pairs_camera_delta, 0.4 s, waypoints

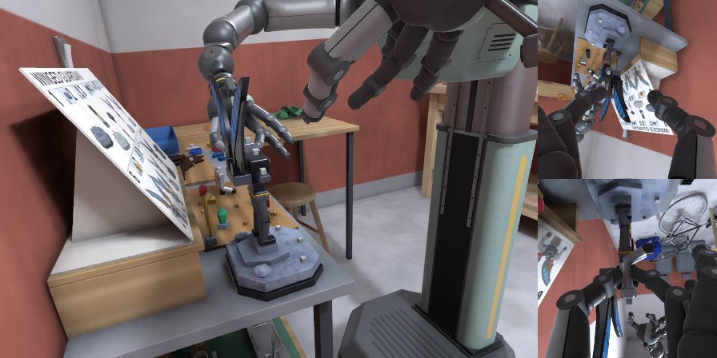R -43 -48 589, 30 83 -46, 94 -19 27, 6, tips 0 -14 144, 23 79 145, 0 10 146, -23 79 145. L 64 -71 289, -39 57 73, -73 30 -62, 48, tips 0 33 145, 23 -102 129, 0 -32 147, -23 -102 129. Base. Camera 345, -8 -94 -34

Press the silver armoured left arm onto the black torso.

R: position x=-1 y=+5 z=-2 rotation rx=-1.2 ry=+0.3 rz=-0.5 grip=-6 thumb thumb_x=+0 thumb_y=+19 thumb_z=-9 index index_x=+0 index_y=+0 index_z=+0 middle middle_x=+0 middle_y=-28 middle_z=-16 ring ring_x=+0 ring_y=+0 ring_z=+0 | L: position x=+0 y=+0 z=+0 grip=-1 thumb thumb_x=+0 thumb_y=+0 thumb_z=+0 index index_x=+0 index_y=+1 index_z=+1 middle middle_x=+0 middle_y=+1 middle_z=+0 ring ring_x=+0 ring_y=+1 ring_z=+1 | base forward=+0 left=+0 turn_left=+0.0
